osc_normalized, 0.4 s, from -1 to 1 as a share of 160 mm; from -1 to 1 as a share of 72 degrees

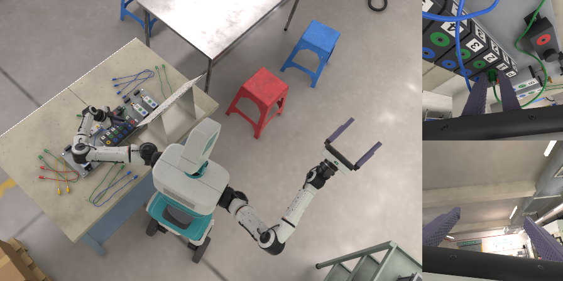R 382 -535 861, 74 -25 62, -13 -96 -23, 128. L 251 561 83, 47 -40 -79, 68 73 3, 22. Base. Camera -487 -209 1995, 43 12 -90, 47 -87 10

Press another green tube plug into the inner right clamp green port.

[0.000, 0.000, 0.000, 0.000, 0.000, 0.000, -1.00, -0.089, 0.072, 0.169, 0.000, 0.000, 0.000, 0.65, 0.000, 0.000, 0.000]
